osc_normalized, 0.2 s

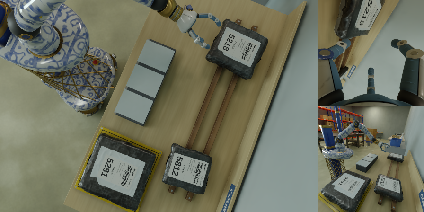R 733 242 1026, 93 -9 -35, 35 -3 94, 104, tips 0 -61 147, 52 30 147, -52 30 147. Base. Camera 679 -213 1962, -3 12 -99, 93 36 1

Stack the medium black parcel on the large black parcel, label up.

[0.102, 0.232, 0.009, -0.005, -0.007, -0.003, -0.48, 0.000, 0.000, 0.000, 0.000, 0.000, 0.000, 0.000, 0.000, 0.000, 0.000, 0.000, 0.000]
